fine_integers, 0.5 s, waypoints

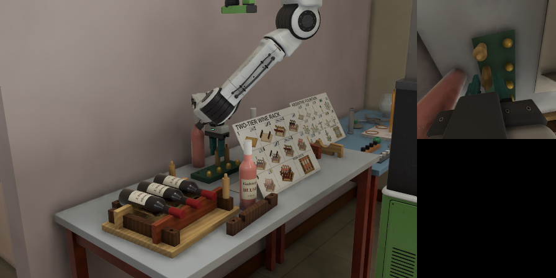R 711 -30 75, 0 0 -100, -100 1 0, 31. Base. Camera -404 1245 619, 65 -71 -27, -74 -67 -3
71113,-3013,7464,-22073,22285,-2,3137,0,0,0

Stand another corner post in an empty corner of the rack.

71132,-3005,8029,-22077,22279,-12,0,-7,0,0
